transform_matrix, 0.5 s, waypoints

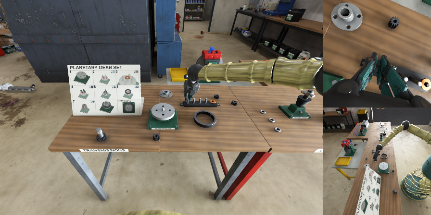R 909 3 908, 36 9 -93, 26 -97 0, 11. Base. Camera 134 17 1449, 75 16 -64, 20 -98 0
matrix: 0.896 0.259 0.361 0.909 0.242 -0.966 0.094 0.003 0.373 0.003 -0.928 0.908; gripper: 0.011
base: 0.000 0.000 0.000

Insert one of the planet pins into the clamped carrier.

matrix: 0.876 0.330 0.351 0.867 0.306 -0.944 0.122 0.047 0.372 0.001 -0.928 0.968; gripper: 0.000
